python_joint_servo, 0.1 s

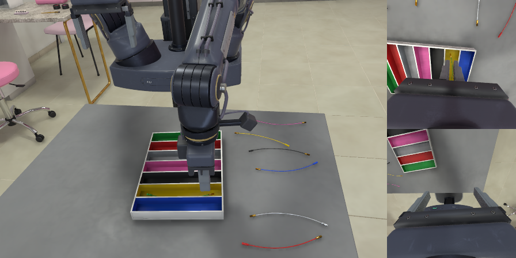R joints -39 20 -12 95 -14 75 32, 410 -82 262, 0 0 -100, 0 -100 0, 110. L joints -9 65 -10 50 -12 67 103, 649 159 46, -1 0 -100, 100 6 -1, 9. Torso joints 493. Camera 1102 231 508, -80 -15 -58, -13 99 -8
right.servo_j([-0.681, 0.354, -0.215, 1.655, -0.246, 1.311, 0.557])
right.gripper.move(0.110)
left.servo_j([-0.153, 1.143, -0.173, 0.867, -0.208, 1.177, 1.798])
left.gripper.move(0.009)
torso.move(0.493)

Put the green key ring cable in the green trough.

left.servo_j([-0.158, 1.166, -0.187, 0.877, -0.195, 1.138, 1.862])
left.gripper.move(0.010)
